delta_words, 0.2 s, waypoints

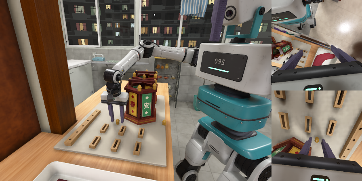R -94 404 648, 4 98 18, -98 0 19, 44. L 230 -13 322, 0 100 0, 30 0 -95, 128. Base. Camera 442, 0 34 94, 100 -1 0

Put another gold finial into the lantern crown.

R down 7 away 1 tipaway 0 L right 0 B500500500
